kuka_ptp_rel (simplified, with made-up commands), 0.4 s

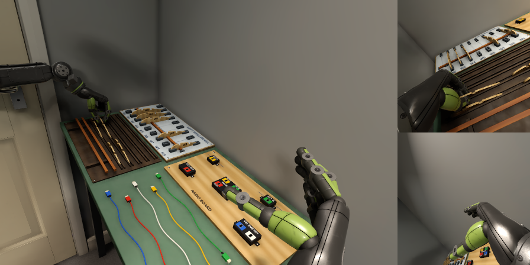R joints 2 24 34 118 -74 61 -150, 416 -275 288, 19 98 7, 94 -20 26, 96, tips 15 -12 123, 21 106 124, 4 106 125, -13 107 122, -28 104 102. L joints -10 67 11 87 89 -56 -10, 429 496 22, -2 -28 -96, -100 3 1, 1, tips 15 -38 124, 21 -54 124, 5 -54 123, -10 -40 66, -21 -39 59. Torso joints 452. Base. Camera 174 -407 484, 57 67 -49, 79 -61 9

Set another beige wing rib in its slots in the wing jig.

L: PTP_REL {A1 -0.36, A2 0.86, A3 0.99, A4 0.75, A5 0.18, A6 -0.64, A7 1.23}
L: GRIP(0.0)
L: SET_index({index_x -0.2, index_y 0.9, index_z -0.3})
